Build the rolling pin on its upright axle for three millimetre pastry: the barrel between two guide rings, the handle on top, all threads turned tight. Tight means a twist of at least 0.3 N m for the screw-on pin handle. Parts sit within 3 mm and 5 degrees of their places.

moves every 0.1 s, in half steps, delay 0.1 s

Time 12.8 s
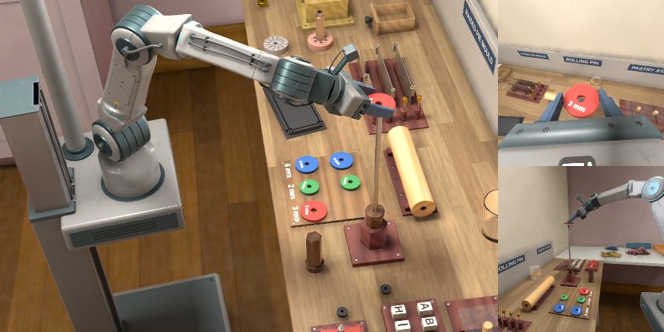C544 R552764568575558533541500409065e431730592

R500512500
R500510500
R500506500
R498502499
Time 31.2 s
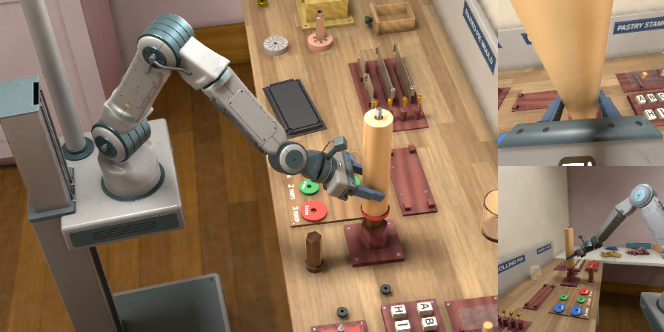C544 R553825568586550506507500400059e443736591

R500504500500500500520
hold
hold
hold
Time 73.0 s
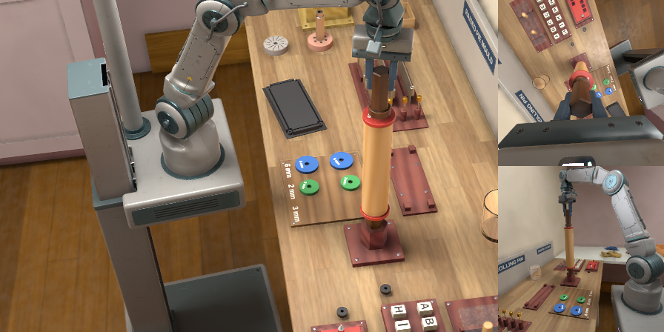C544 R550753568500600500408500540031e474722602

R500500500500612500500
R500500500500610500500
R500500500500610500500
R500500500500612500500
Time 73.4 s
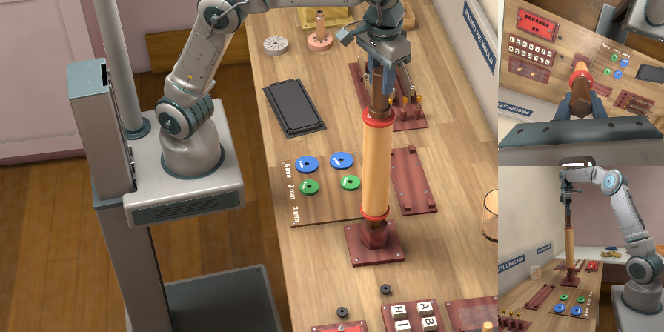C544 R550753568500600500465500594031e475722604

R500500500500612500500
R499500502500610500500
R499500502500610500500
R500500500500612500500
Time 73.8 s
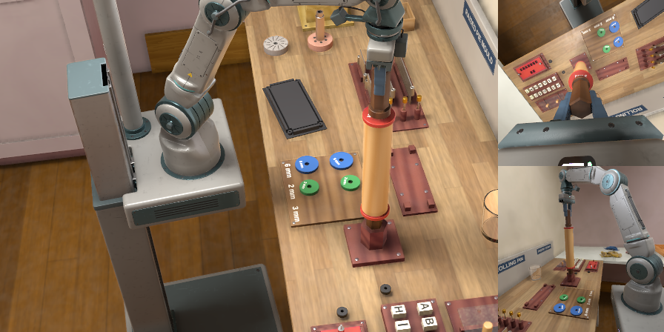C544 R550753568500600500542500591031e476722606

R500500500500612500500
R500500500500610500500
R500500500500610500500
R500500500500612500500
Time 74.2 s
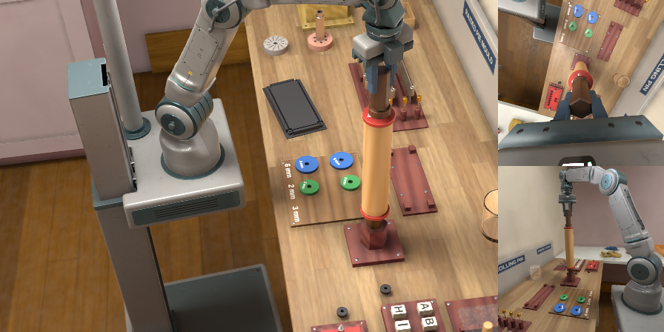C544 R550753568500600500594500533031e477722607

R500500500500612500500
R499500502500610500500
R499500502500610500500e501500503
R500500500500612500500
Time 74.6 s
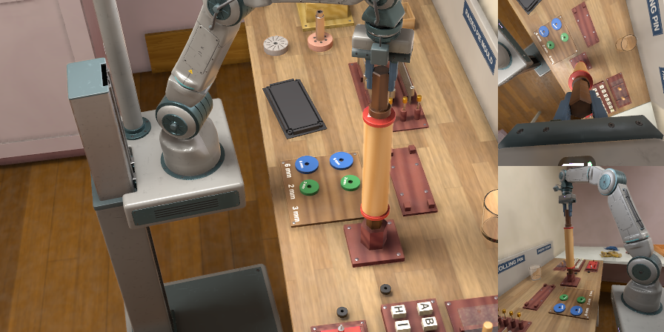C544 R550753568500600500590500455031e477722609

R500500500500612500500
R500500500500610500500
R500500500500610500500
R500500500500612500500
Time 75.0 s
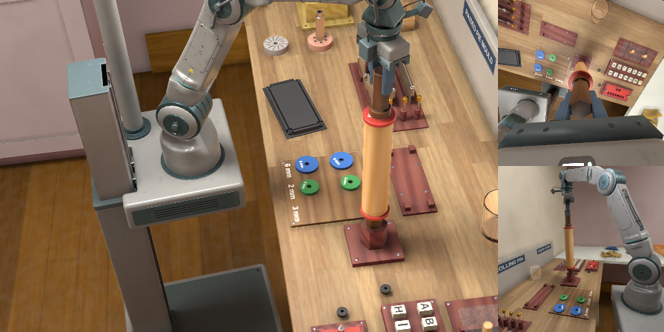C544 R550753568500600500530500405031e478722610

R500500500500608500500
R499500502500592500500
R499500502500570500500
R500500500500540500500
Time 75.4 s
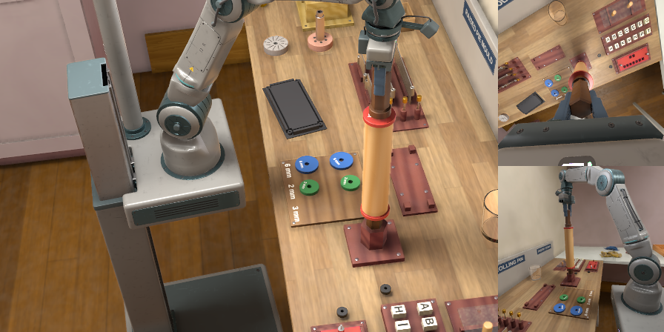C544 R550753568500600500466500406031e479722612

hold
hold
hold
R500500500500500500517
hold
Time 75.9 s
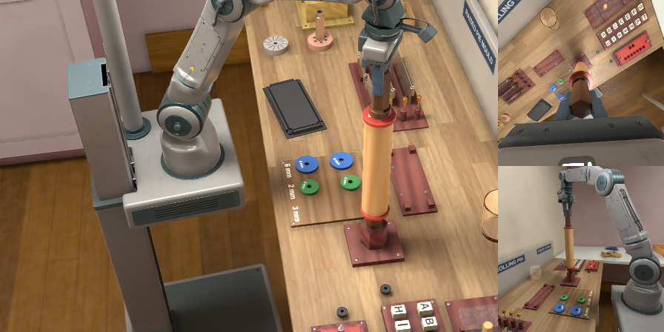C544 R550753568500600500460500409031e479723612

hold
hold
R500500500500486500500
R500500500500462500500
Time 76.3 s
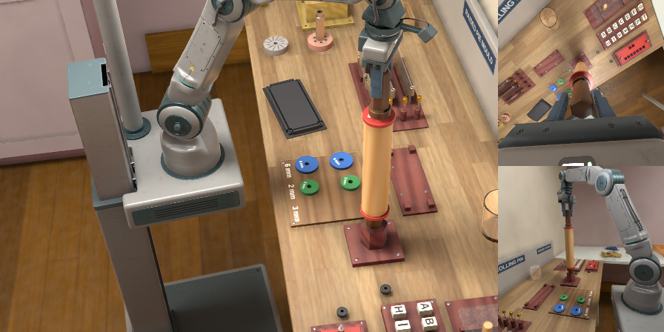C544 R550753568500600500460500408048e479723612

R498500499500434500500
R498500499502410501500
R500498500502396501500
R500500500500390500500
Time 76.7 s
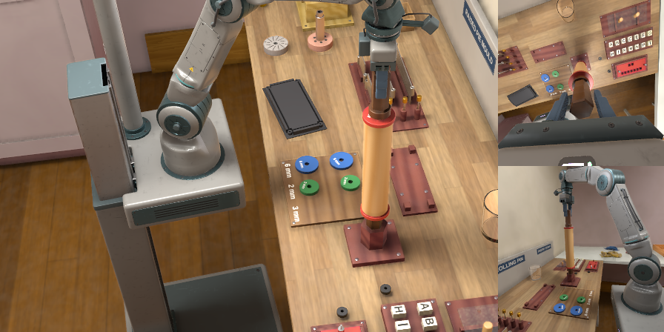C544 R550753568500600500511500401048e479723611

R500500500500390500500
R499500502500390500500
R500500500500390500500
R500500500500388500500
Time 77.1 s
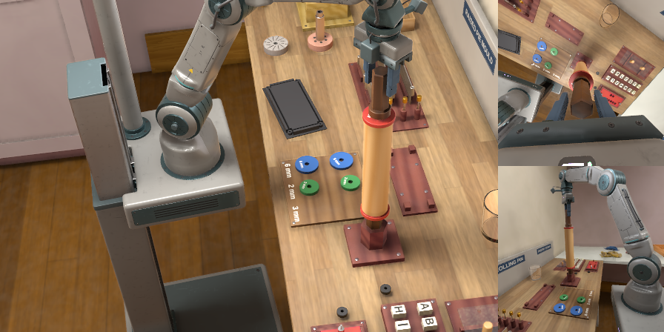C544 R550753568500600500579500438048e478722609

R500498500500388500500
R502500501500390500500
R500500500500390500500
R500500500502390501500
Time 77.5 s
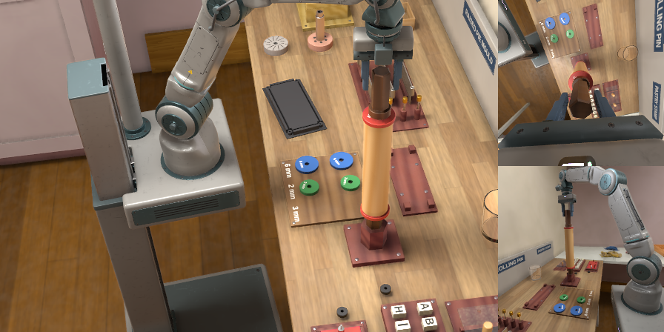C544 R550753568500600500599500513048e476722608

R498500499502390501500
R500502500500390500500
R500500500500388500500
R500498500500388500500e494498486
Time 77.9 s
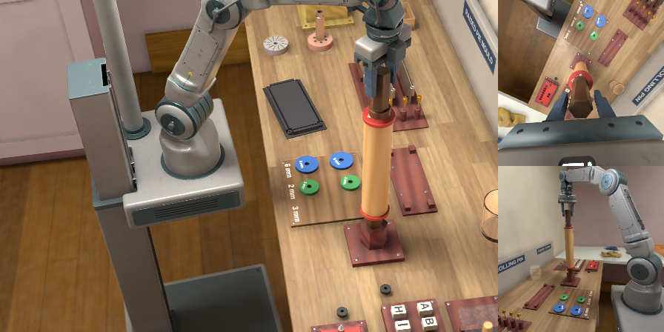C544 R550754568500600500560500580048e476722606

R500500500500390500500
R500500500500390500500
R499500502500390500500
R500500500500390500500
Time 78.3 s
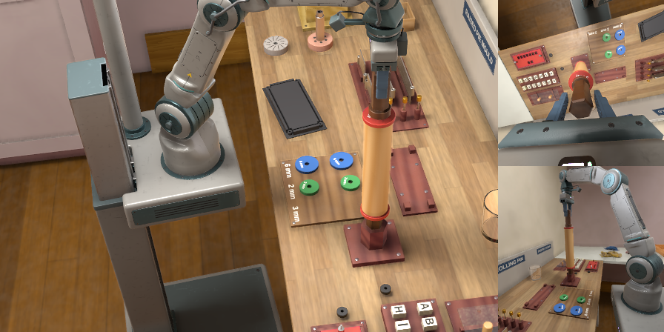C544 R550753568500600500485500599048e475722604

R501500498500390500500
R500500500500388500500
R500500500500388500500
R500500500500390500500
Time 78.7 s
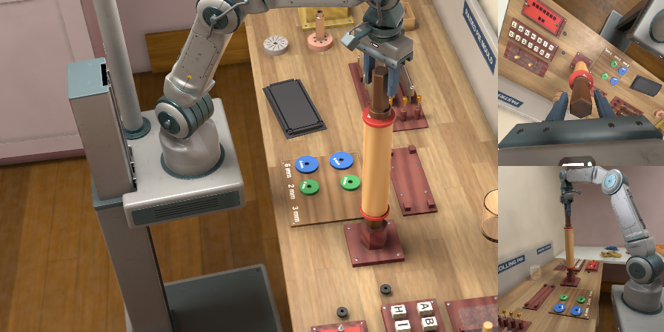C544 R550753568500600500418500558048e474722602

R500500500500400500500
R500500500500418500500
R500500500500446500500
R500500500500474500500
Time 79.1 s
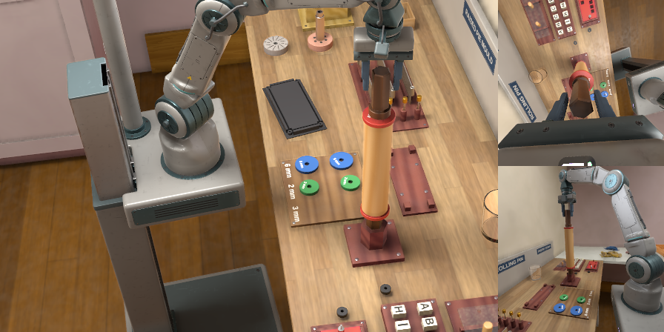C544 R550753568500600500400500496048e473722601

hold
hold
R497498501500500500460
R497500501500504500460
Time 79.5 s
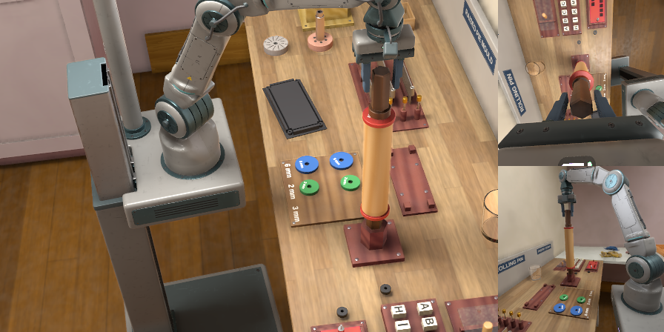C544 R550753568500600500401500489048e473722601

R500500500500524500460
R500500500500552500490
R500500500500580500490
R500500500500600500490
